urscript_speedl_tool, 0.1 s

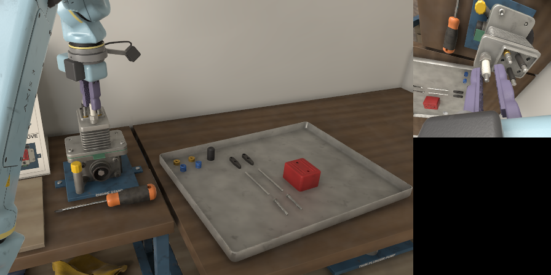R -213 307 695, 0 100 0, -78 0 62, 15. Base. Camera 507, 1 48 88, 100 -3 0

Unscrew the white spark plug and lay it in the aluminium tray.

speedl(in_tool([0.000, 0.000, 0.000, 0.00, 0.00, 0.00]), a=5)
rq_move(171)
set_base([0.000, 0.000, 0.00])
